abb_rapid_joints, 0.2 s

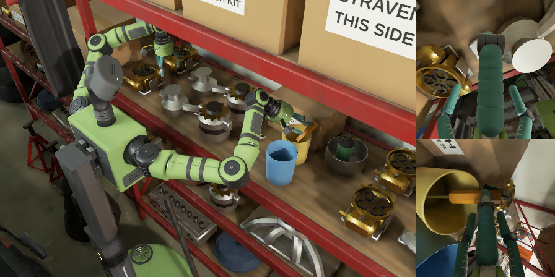R joints 100 69 -77 98 -131 89 121, 575 -495 173, 60 -51 -62, 73 4 68, 45. L joints 123 37 -102 79 114 -103 42, 508 213 158, 0 0 -100, 0 -100 0, 102. Torso joints 871. Camera -410 -1030 1120, 50 54 -68, 70 -71 -5
T_ROB_R: MoveAbsJ [100.4,69.0,-77.3,97.8,-130.8,89.2,121.2], vmax, fine, tool0;
T_ROB_R: g_MoveTo 45.4;
T_ROB_L: MoveAbsJ [122.7,37.2,-101.9,79.0,113.9,-103.0,41.9], vmax, fine, tool0;
T_ROB_L: g_MoveTo 102.0;
Set_torso [870.8];

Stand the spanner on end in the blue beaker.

T_ROB_R: MoveAbsJ [104.7,67.8,-75.8,101.9,-121.2,100.3,121.9], vmax, fine, tool0;
T_ROB_R: g_MoveTo 59.4;
T_ROB_L: MoveAbsJ [122.7,37.1,-101.9,78.9,113.9,-103.0,41.8], vmax, fine, tool0;
